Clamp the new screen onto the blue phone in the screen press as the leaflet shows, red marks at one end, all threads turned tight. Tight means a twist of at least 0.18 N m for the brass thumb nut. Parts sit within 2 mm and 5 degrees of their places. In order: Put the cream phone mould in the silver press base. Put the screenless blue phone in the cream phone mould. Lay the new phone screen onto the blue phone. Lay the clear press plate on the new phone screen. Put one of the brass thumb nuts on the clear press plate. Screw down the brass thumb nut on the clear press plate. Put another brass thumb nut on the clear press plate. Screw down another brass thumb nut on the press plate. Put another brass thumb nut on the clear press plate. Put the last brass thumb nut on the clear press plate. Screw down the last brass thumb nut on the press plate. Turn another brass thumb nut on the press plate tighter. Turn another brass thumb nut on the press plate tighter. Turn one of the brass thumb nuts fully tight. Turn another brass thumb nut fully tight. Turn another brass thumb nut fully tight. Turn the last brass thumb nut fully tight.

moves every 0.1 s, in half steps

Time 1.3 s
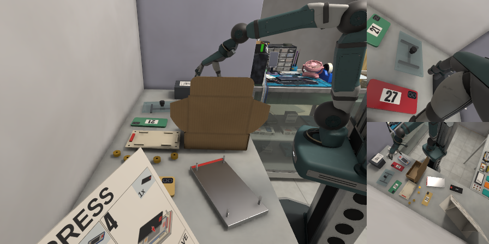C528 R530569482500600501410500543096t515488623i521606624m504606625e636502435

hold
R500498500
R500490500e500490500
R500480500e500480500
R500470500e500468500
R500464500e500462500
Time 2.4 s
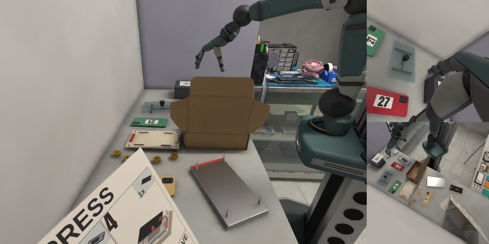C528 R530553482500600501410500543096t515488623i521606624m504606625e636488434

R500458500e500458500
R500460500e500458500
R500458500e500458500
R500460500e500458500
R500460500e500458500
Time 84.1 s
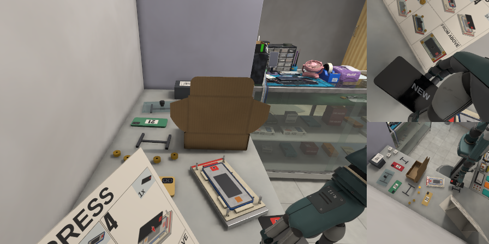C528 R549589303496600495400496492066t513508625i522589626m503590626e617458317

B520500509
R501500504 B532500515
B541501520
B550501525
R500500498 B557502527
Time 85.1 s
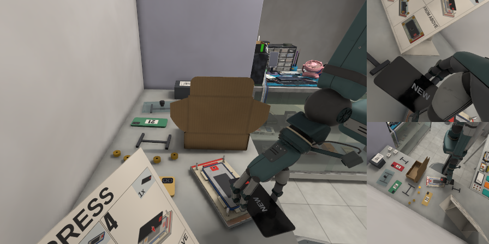C528 R541589333497600494403496475066t513508625i522589626m503590626e606458359

B566502531
B562502529
B556502526
B549501522
B540501517
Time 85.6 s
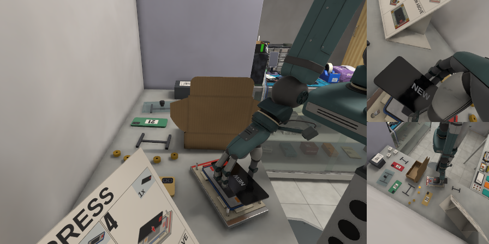C528 R534589350498600494406496465066t513508625i522589626m503590626e596458382

B530501513
B519500509
B508500503
hold
hold
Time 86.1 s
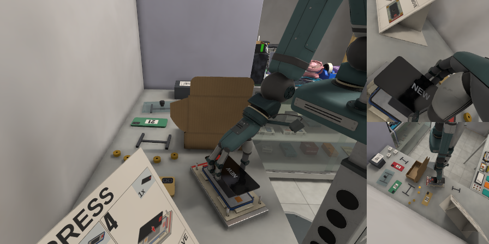C528 R532589355498600494407496463066t513508625i522589626m503590626e592458389

hold
hold
R496510512502500500500
R495524521504502501500
R495538519
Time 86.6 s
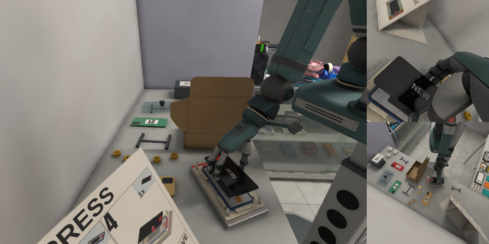C528 R531590356498600495407496463066t513508625i522589626m503590626e590460389

R496542510
R500538502
R502528500
R502514500
hold
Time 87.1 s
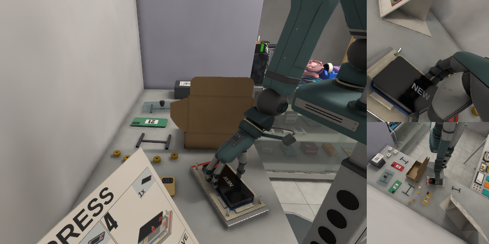C528 R531599358498600495407496463066t513508625i522589626m503590626e585465387

hold
R500502502
hold
R502502502
hold
hold
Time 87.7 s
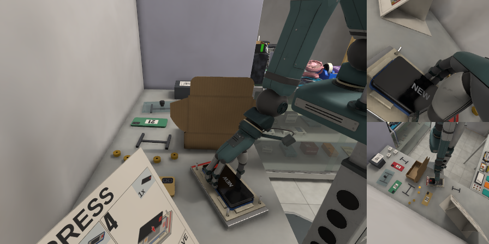C528 R531600359498600495407496463066t513508625i522589626m503590626e585465387

hold
Rt500504500i500498500m500498500
Rt500501500i500499500m500499500
Rt500498500i500502500m500502500
Rt500498500i500503500m500503500
Ri500502500
Ri500502500m500502500
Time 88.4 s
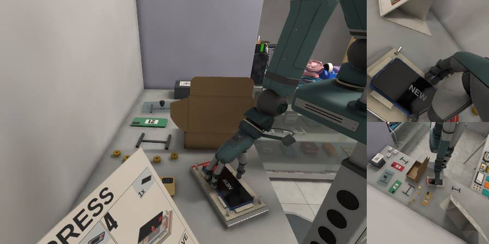C528 R531600359498600495407496463071t513506625i522592626m503592626e585465387

R500488500t501497500
R500468500t502495500i499501500
R500452500i499501500m501501500
R502446500t501497499m501501499
R500456500t501498499
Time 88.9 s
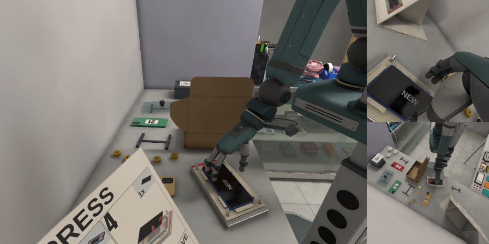C528 R531591359498600495407496463077t514501625i521594626m504594626e590460390

R500478500
R500494500
hold
hold
R500474500t500512500i500489500m500488500
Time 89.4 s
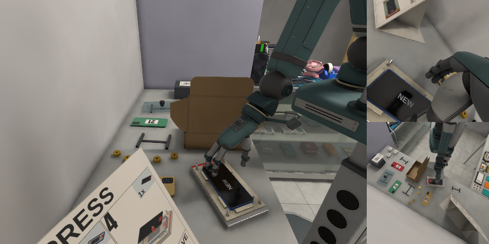C528 R531589359498600495407496463079t515500624i521594626m504594625e592458390

R500448500
R500420500t500512500i500490499m500488500
R502406500t500511500i500490500m500488500
R500396500t500503500i500498500m500499500
R500396500t501516498i500489499m500495499
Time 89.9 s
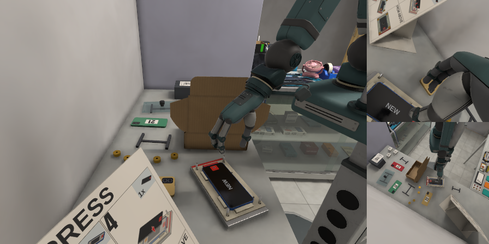C528 R531568359498600495407496463047t515516624i521578626m504577625e607447397

R498394500t500503500i500495500m500497500
R492400501t500499500i500499500m500498500
R462424510499504506500t501512498i500491499m500494500
R430452521496510512500t500499500i499500500m500499500
R408478530495512515500i500501500
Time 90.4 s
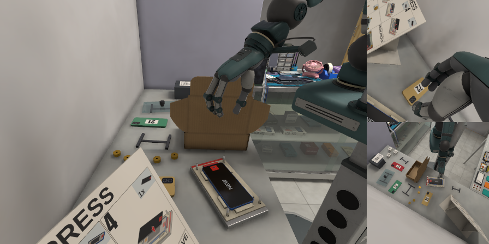C528 R524546360494600494406492466029t516527623i521569625m504572625e617443403

R403492535495512517500
R406500540495512517500
R406500546497512518500
R407502550497512518500
R411502552497512516500
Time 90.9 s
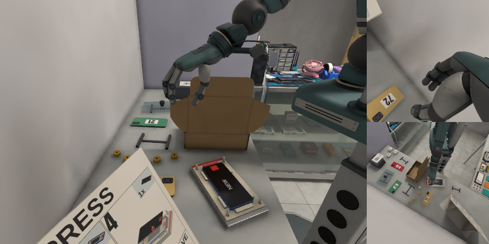C528 R498545370479597493405478477039t515520624i521574625m504574625e604448402

R423502550498512514500
R436502546498510514500
R454500535500506512500
R470500523501504508500
R486500514
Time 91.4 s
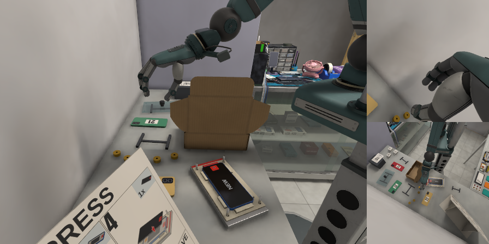C528 R483545380469595493406468485039t515520624i521574625m504574625e596452404

R495500505
hold
hold
B502500496
B507500487
